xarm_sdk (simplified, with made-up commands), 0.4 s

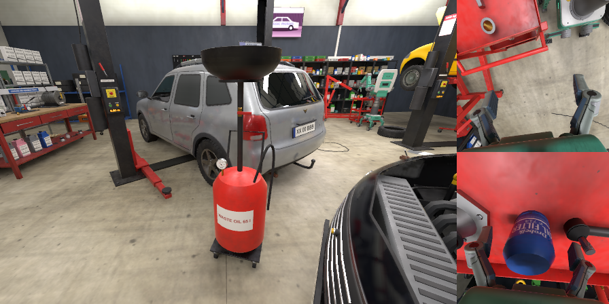R 587 -189 794, 21 -1 -98, 2 100 0, 116. L 415 271 990, 0 -5 -100, -100 -3 0, 116. Base. Camera -5433 3810 1409, 93 4 -36, 4 -100 -1
right.set_servo_cartesian([587.2, -189.2, 794.2, -179.9, 12.1, 179.1])
right.set_gripper_position(850)
left.set_servo_cartesian([415.1, 271.3, 989.5, 179.9, -3.0, -88.2])
left.set_gripper_position(850)
base.move(0.0, 0.0, 0.0)

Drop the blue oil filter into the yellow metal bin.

right.set_servo_cartesian([586.7, -189.4, 793.9, -179.9, 11.9, 179.1])
right.set_gripper_position(547)
left.set_servo_cartesian([415.7, 270.7, 990.1, 179.8, -2.9, -88.4])
